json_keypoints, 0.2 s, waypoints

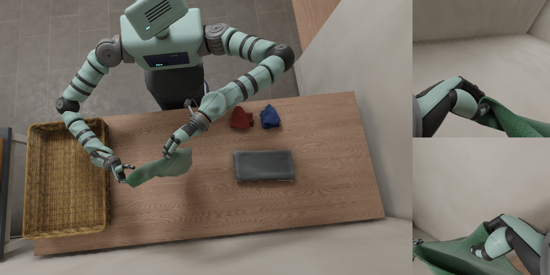R 592 -151 344, -9 88 48, 100 10 0, 13, tips 13 27 104, 18 52 105, 4 52 105. L 566 19 534, 60 -60 -53, -37 38 -85, 0, tips 15 -35 103, 18 -48 105, 3 -47 104. Base. Camera 659 128 1186, -20 1 -98, 10 99 -1
{"right": {"points": [602.0, -256.2, 286.5, 575.3, -152.8, 343.6, 608.1, -149.6, 343.7], "thumb": [12.8, 26.6, 104.4], "index": [17.6, 52.0, 105.2], "middle": [3.8, 52.1, 105.1]}, "left": {"points": [494.0, 91.1, 597.7, 561.9, 22.5, 525.7, 569.3, 15.0, 542.7], "thumb": [14.5, -35.3, 102.7], "index": [18.5, -48.5, 105.0], "middle": [3.5, -46.7, 104.1]}, "base": [0.0, 0.0, 0.000]}

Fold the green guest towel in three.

{"right": {"points": [603.7, -258.1, 287.6, 577.2, -154.6, 344.7, 610.0, -151.5, 344.7], "thumb": [12.8, 26.5, 103.7], "index": [17.6, 52.9, 104.7], "middle": [3.8, 51.8, 105.1]}, "left": {"points": [494.6, 91.6, 597.5, 562.5, 23.0, 525.6, 569.9, 15.4, 542.5], "thumb": [14.7, -48.0, 97.4], "index": [17.3, -37.3, 100.6], "middle": [3.7, -42.8, 102.3]}, "base": [0.0, 0.2, 0.000]}
